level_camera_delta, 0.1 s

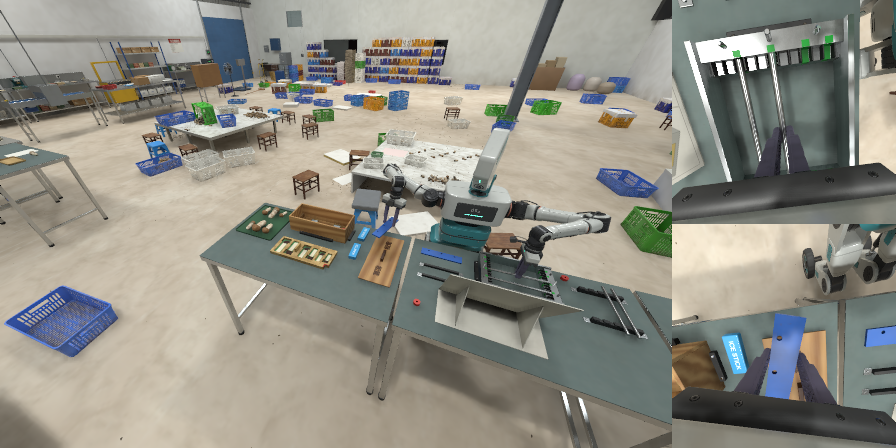R 310 883 1204, -10 99 -11, 76 0 -65, 49. L 900 952 849, 3 100 -1, 39 0 92, 11. Base. Camera 1007, -1 59 80, 100 1 0

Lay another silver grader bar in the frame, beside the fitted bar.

R500500500500500500489 L499505500500500501489 B500500500
